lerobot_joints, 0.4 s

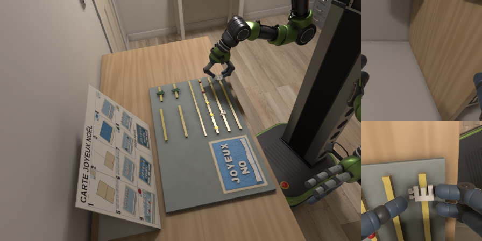R joints 6 -25 140 -8 -74 -168, 354 -264 34, 2 -1 -100, -95 31 -2, 30, tips 0 -24 130, 12 23 131, -12 23 131. L joints 35 -10 134 18 -99 -31, 492 370 144, 94 -5 -34, -34 2 -94, 126, tips 0 75 145, 12 -74 147, -12 -74 147. Torso joints 611. Base. Camera 869 469 776, -25 -61 -76, -88 47 -9
{"right_j1.pos": 5.6, "right_j2.pos": -25.1, "right_j3.pos": 139.7, "right_j4.pos": -8.5, "right_j5.pos": -74.0, "right_j6.pos": -168.2, "right_grip.pos": 24, "right_thumb_x.pos": 0.0, "right_thumb_y.pos": -24.3, "right_thumb_z.pos": 130.0, "right_index_x.pos": 11.5, "right_index_y.pos": 22.6, "right_index_z.pos": 131.0, "right_middle_x.pos": -11.5, "right_middle_y.pos": 23.0, "right_middle_z.pos": 131.0, "left_j1.pos": 35.1, "left_j2.pos": -10.2, "left_j3.pos": 134.1, "left_j4.pos": 18.2, "left_j5.pos": -99.0, "left_j6.pos": -31.1, "left_grip.pos": 100, "left_thumb_x.pos": 0.0, "left_thumb_y.pos": 75.1, "left_thumb_z.pos": 145.4, "left_index_x.pos": 11.5, "left_index_y.pos": -74.1, "left_index_z.pos": 146.5, "left_middle_x.pos": -11.5, "left_middle_y.pos": -74.1, "left_middle_z.pos": 146.5, "t1.pos": 611.3, "forward.pos": 0.0, "left.pos": 0.0, "turn_left.pos": 0.0}

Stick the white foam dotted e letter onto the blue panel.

{"right_j1.pos": 5.6, "right_j2.pos": -25.8, "right_j3.pos": 138.1, "right_j4.pos": -8.6, "right_j5.pos": -71.8, "right_j6.pos": -167.8, "right_grip.pos": 24, "right_thumb_x.pos": 0.0, "right_thumb_y.pos": -24.5, "right_thumb_z.pos": 130.1, "right_index_x.pos": 11.5, "right_index_y.pos": 22.7, "right_index_z.pos": 130.9, "right_middle_x.pos": -11.5, "right_middle_y.pos": 22.6, "right_middle_z.pos": 131.0, "left_j1.pos": 35.1, "left_j2.pos": -10.2, "left_j3.pos": 134.1, "left_j4.pos": 18.2, "left_j5.pos": -99.0, "left_j6.pos": -31.1, "left_grip.pos": 100, "left_thumb_x.pos": 0.0, "left_thumb_y.pos": 75.0, "left_thumb_z.pos": 145.5, "left_index_x.pos": 11.5, "left_index_y.pos": -74.1, "left_index_z.pos": 146.5, "left_middle_x.pos": -11.5, "left_middle_y.pos": -74.1, "left_middle_z.pos": 146.5, "t1.pos": 611.3, "forward.pos": 0.1, "left.pos": 0.1, "turn_left.pos": 0.0}
